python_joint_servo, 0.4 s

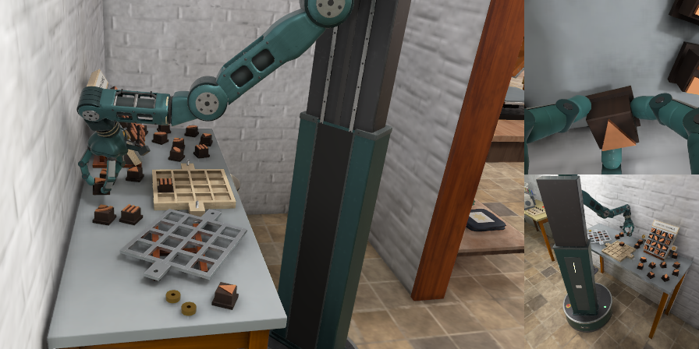R joints 49 40 51 -35 -102 -58, 369 -429 62, 11 -15 -98, 98 16 9, 38, tips 0 -29 152, 24 14 152, -22 13 151. Torso joints 733. Base. Camera 1059 562 637, -75 -52 -41, -60 79 9
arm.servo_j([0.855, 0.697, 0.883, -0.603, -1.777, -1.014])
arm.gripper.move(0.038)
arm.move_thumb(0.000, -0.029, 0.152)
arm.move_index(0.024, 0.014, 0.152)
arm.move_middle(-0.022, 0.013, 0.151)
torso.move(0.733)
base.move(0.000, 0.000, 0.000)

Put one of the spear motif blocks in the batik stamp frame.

arm.servo_j([0.970, 0.717, 0.949, -0.512, -1.811, -0.999])
arm.gripper.move(0.024)
arm.move_thumb(0.000, -0.020, 0.149)
arm.move_index(0.014, 0.008, 0.148)
arm.move_middle(-0.015, 0.009, 0.148)
